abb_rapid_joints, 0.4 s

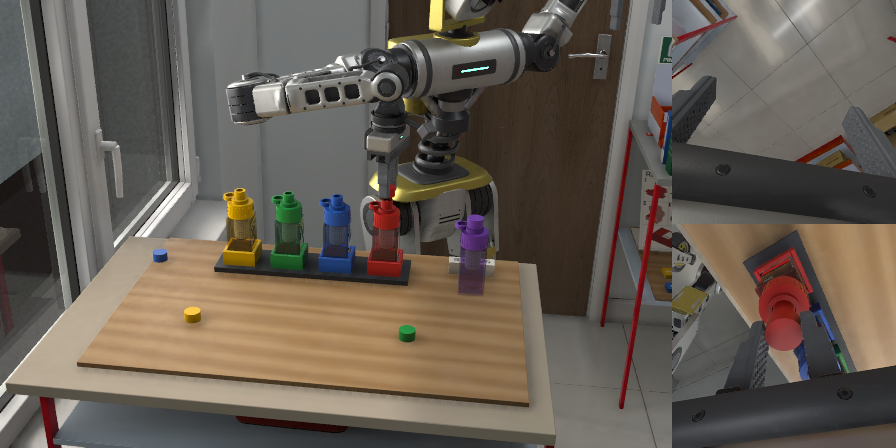R joints 50 87 -36 133 -81 102 9, 291 -328 198, 0 0 -100, 62 -79 0, 29. L joints 9 138 25 104 -33 104 -151, 277 294 455, 0 0 -100, 0 100 0, 110. Torso joints 476. Base. Camera 1627 -1169 847, -80 43 -42, 48 88 0
T_ROB_R: MoveAbsJ [50.2,86.6,-35.6,133.3,-81.3,102.0,8.5], vmax, fine, tool0;
T_ROB_R: g_MoveTo 28.5;
T_ROB_L: MoveAbsJ [9.4,137.7,25.4,103.6,-33.2,104.4,-151.2], vmax, fine, tool0;
T_ROB_L: g_MoveTo 110.0;
Set_torso [475.8];
Set_base [0.0,0.0,0.0];

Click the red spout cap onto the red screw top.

T_ROB_R: MoveAbsJ [48.7,87.1,-36.7,133.7,-82.9,99.9,8.4], vmax, fine, tool0;
T_ROB_R: g_MoveTo 18.8;
